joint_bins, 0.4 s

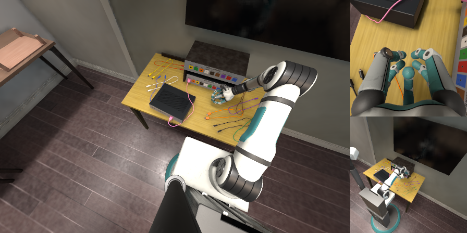R joints 5 56 89 44 62 7, 593 111 852, -19 64 -75, 67 -47 -57, 24, tips 0 -23 147, 22 -7 147, 10 14 146, 12 -17 93, -16 -5 147. Torso joints 714. Base. Camera -1 209 1637, 39 16 -91, 37 -93 0

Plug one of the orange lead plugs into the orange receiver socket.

139 158 96 97 163 79 39 128 128 128 128 128 128 128 128 128 128 128 128 128 128 128 128 128 128 128
